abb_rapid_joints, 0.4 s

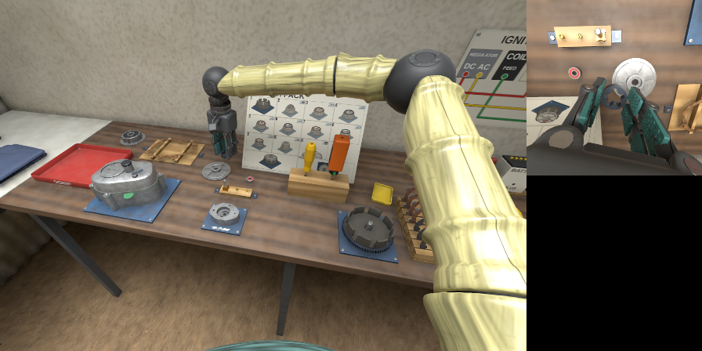R joints 109 18 71 84 109 79 -83, 813 51 111, 2 1 -100, 58 81 2, 38. Torso joints 534. Base. Camera 134 -9 571, 75 -8 -65, -11 -99 0
MoveAbsJ [109.0,18.2,71.3,84.3,108.7,78.9,-82.8], vmax, fine, tool0;
g_MoveTo 37.6;
Set_torso [533.8];
Set_base [0.0,0.0,0.0];

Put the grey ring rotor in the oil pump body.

MoveAbsJ [113.0,23.7,69.9,100.4,108.8,76.2,-64.0], vmax, fine, tool0;
g_MoveTo 28.3;
Set_base [0.2,0.0,0.0];
